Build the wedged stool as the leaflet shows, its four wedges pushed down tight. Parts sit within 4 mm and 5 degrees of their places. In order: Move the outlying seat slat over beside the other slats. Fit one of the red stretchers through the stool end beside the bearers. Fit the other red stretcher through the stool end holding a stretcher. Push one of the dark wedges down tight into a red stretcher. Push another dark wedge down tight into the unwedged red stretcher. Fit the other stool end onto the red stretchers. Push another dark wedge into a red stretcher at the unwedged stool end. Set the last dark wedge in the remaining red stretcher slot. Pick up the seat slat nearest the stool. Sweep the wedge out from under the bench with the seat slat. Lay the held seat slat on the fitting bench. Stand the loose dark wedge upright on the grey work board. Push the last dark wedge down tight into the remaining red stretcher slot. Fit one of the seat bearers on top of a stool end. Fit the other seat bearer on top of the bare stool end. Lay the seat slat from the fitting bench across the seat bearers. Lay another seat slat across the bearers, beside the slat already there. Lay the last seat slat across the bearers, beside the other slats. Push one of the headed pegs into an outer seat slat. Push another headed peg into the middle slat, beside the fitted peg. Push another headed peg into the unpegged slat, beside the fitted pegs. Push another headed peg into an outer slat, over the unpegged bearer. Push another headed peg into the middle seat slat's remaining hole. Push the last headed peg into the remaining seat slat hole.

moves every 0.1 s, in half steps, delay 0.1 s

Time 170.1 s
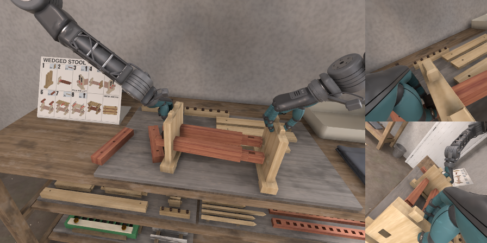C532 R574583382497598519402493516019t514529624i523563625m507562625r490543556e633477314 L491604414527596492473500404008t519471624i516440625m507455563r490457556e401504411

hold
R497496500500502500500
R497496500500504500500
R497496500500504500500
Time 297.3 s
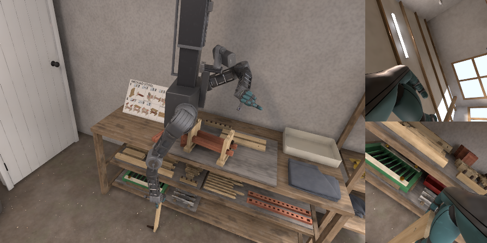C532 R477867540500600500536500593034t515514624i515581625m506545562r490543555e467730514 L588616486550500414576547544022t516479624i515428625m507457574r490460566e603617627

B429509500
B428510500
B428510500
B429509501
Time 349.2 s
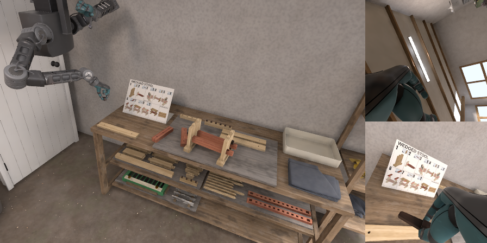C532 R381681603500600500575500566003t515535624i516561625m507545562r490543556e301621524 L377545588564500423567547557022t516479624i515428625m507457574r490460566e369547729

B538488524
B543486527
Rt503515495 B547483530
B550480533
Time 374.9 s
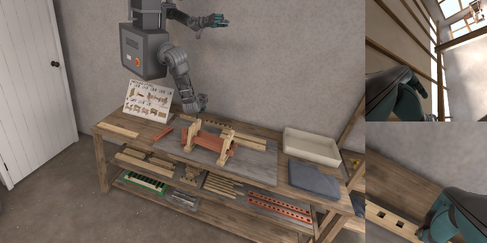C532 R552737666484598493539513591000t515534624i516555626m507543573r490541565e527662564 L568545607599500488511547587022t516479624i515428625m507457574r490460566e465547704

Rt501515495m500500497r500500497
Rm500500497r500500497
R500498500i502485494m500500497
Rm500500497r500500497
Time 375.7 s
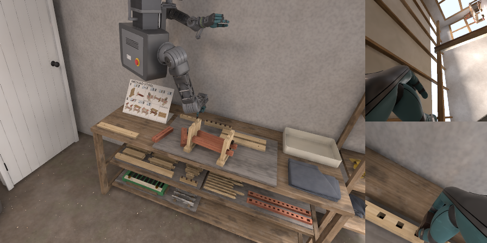C532 R552734667484598493539513591000t515535624i516555625m507543566r490541558e527662563 L568545607599500488511547587022t516479624i515428625m507457574r490460566e465547704

R499472497t502514496m500501497r500501498
R498468499
R500462500
R500456500
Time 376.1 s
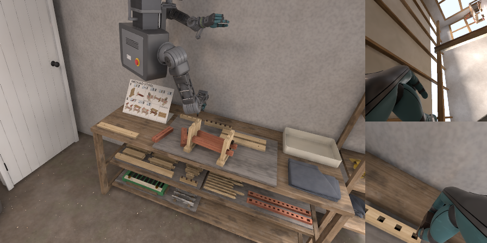C532 R552726666484598493539513591000t515535624i516555625m507544563r490542556e528662561 L568545607599500488511547587022t516479624i515428625m507457574r490460566e465547704

R500458500
R499472502
hold
R500500500
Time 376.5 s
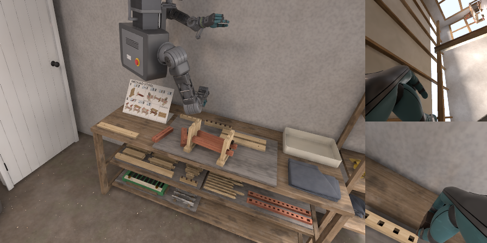C532 R552721666484598493539513591000t515535624i516555625m507544563r490542556e529662560 L568545607599500488511547587022t516479624i515428625m507457574r490460566e465547704

hold
R503498499
R513482490t501512496i502486495m500501499r500501500
R524462478502500501500
R540442465503502503500i502487495
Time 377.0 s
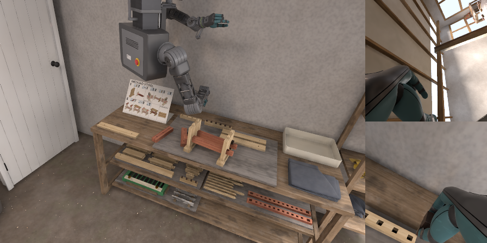C532 R554718664484598493539513591000t515535624i516555626m507545563r490543556e531661558 L568545607599500488511547587022t516479624i515428625m507457574r490460566e465547704

R550430458t502511497
R556420454503502503500
R557416452502502505500
R557416450502500505500
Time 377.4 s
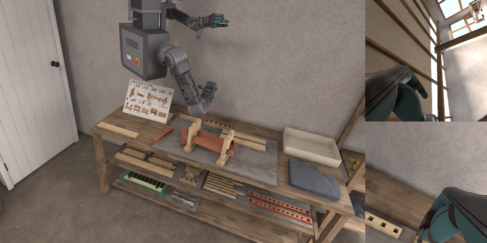C532 R565702655481598496540512591000t515535624i516555626m507545562r490543556e537657549 L568545607599500488511547587022t516479624i515428625m507457574r490460566e465547704

R557416450503500503500
R559420442503502503500
R558428433502502505500
R555440423502502505500
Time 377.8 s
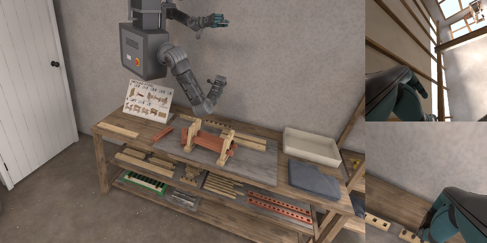C532 R577685643478598498541511591000t515534624i516555626m507545562r490543556e544652540 L568545607599500488511547587022t516479624i515428625m507457574r490460566e465547704

R553452414504502506500
R550466404504502506500
R546478398505502509500
R543490395505502509500
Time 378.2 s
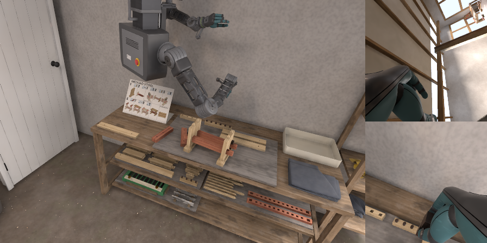C532 R588677623474596501541510590000t515534624i516555626m507545562r490543556e545645525 L568545607599500488511547587022t516479624i515428625m507457574r490460566e465547704

R540498393504502506500
R538500392504502506500
R538500392504502506500
R539500390504502506500e475480451
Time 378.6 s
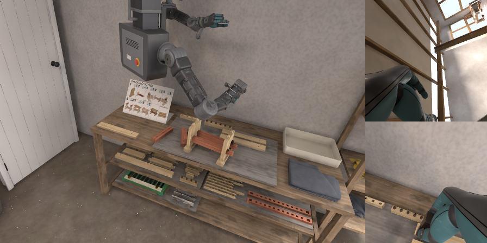C532 R597677598469595506542508590000t515534624i516555626m507545562r490543556e542639511 L568545607599500488511547587022t516479624i515428625m507457574r490460566e465547704

R538500392504502506500
R536502392506502507500
R538502392504502506500
R538500392504502506500
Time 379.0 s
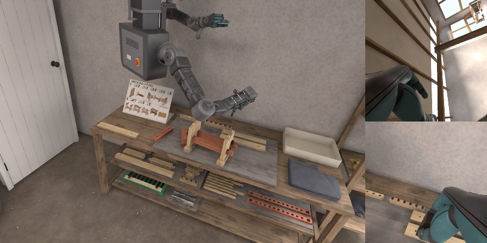C532 R604677578465593510544507590000t515534624i516555626m507545562r490543556e537636503 L568545607599500488511547587022t516479624i515428625m507457574r490460566e465547704

R538500392504502506500
R534506391503502508500
R527514392503502508500
R514530398504502506500
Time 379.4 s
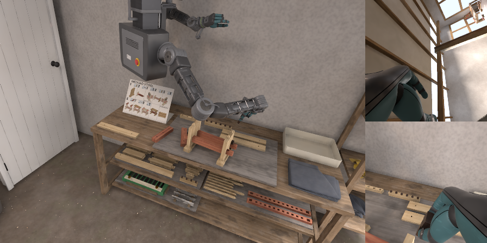C532 R611679553461591514545506589000t515534624i516555626m507545562r490543556e536633500 L568545607599500488511547587022t516479624i515428625m507457574r490460566e465547704

R498550406505500504500
R476572427501500503500
R457586452499500502500
R446590469
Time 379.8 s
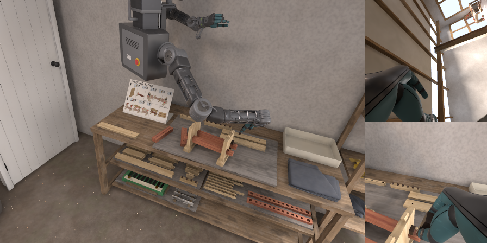C532 R607692540459590515545505589000t515534624i516555626m507545562r490543556e531636499 L568545607599500488511547587022t516479624i515428625m507457574r490460566e465547704

R448586479
R458572487
R467558495498500499500
R480546502499500497500
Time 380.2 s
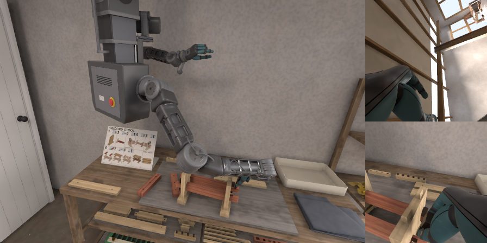C520 R577663455457590509530505595000t515534624i516555626m507545562r490543556e510597406 L537501519600500503497547588022t516479624i515428625m507457574r490460566e420503599

R486538503498500496500
R494522506
hold
hold
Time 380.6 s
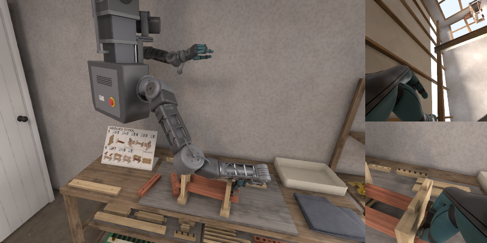C520 R575669455459591508531506595000t515534624i516555626m507545562r490543556e509599407 L537501519600500503497547588022t516479624i515428625m507457574r490460566e420503599

hold
R500502500501500498500
R499504502502500497500
R499504502501500494500
R499504502501500494500
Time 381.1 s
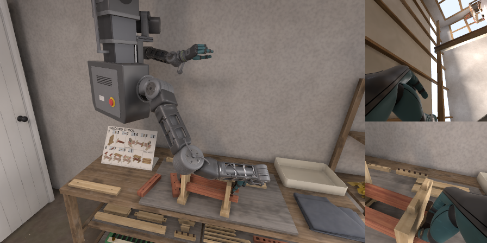C520 R575669456461592509531504595000t515534624i516555626m507545562r490543556e508599407 L537501519600500503497547588022t516479624i515428625m507457574r490460566e420503599

R501504503501500494500
R500504504501500494500
R500504504501500494500
R499506502
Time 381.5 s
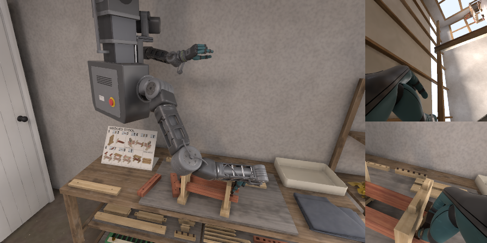C520 R575670456465593510531502595000t515534624i516555626m507545562r490543556e506600407 L537501519600500503497547588022t516479624i515428625m507457574r490460566e420503599

R500504500502500497500
hold
hold
hold
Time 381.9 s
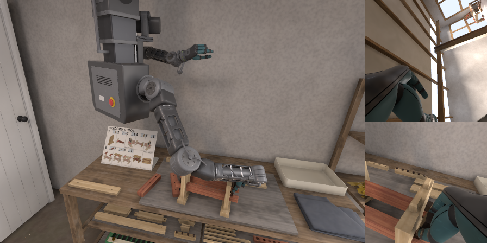C520 R575671456466594510531501595000t515534624i516555626m507545562r490543556e505600407 L537501519600500503497547588022t516479624i515428625m507457574r490460566e420503599

R499502502498500499500t502513496i503486495
Rt502515495i503484494
R499504502498500499500
R499504502i502484493
R499504502499498497500t502515495
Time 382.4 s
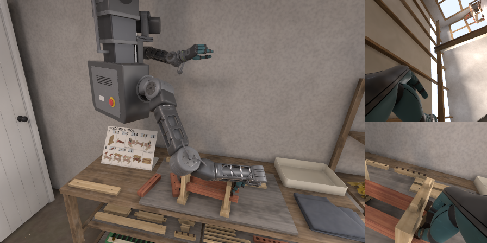C520 R575672457467594509531501595000t515535624i517554626m507545562r490543556e505601407 L537501519600500503497547588022t516479624i515428625m507457574r490460566e420503599

R497504501
R497504501499500497500
R499506502
R500506500498500499500
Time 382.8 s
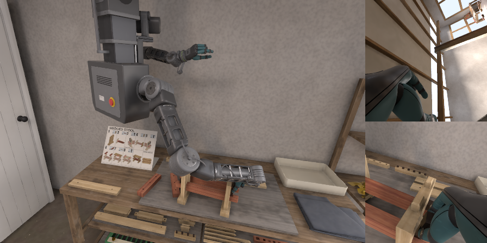C520 R575672457469595509530501595000t515535624i518554626m507545562r490543556e504601407 L537501519600500503497547588022t516479624i515428625m507457574r490460566e420503599

R500506500
R500506500
R500508500
hold
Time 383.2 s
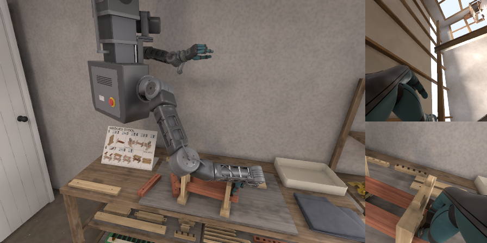C520 R575674457469595508530502595000t515535624i518554626m507545562r490543556e504601407 L537501519600500503497547588022t516479624i515428625m507457574r490460566e420503599

hold
Rt503515495
hold
Rt503519493i501481492
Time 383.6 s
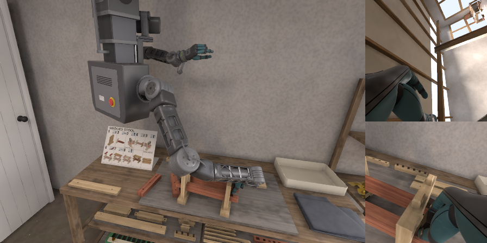C520 R575674457469595508530502595000t516535624i518554626m507545562r490543556e504601407 L537501519600500503497547588022t516479624i515428625m507457574r490460566e420503599

R499504502t504526489i503474487m500500501
R497508501t504527488i503473486
R497512501t504527488i502472485
R497512501i504473486
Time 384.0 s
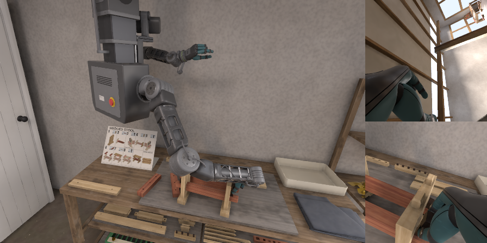C520 R575675457469595508530502595000t517535624i517554625m507545563r490543556e504601407 L537501519600500503497547588022t516479624i515428625m507457574r490460566e420503599

R496514500
R496516500
hold
R496508500
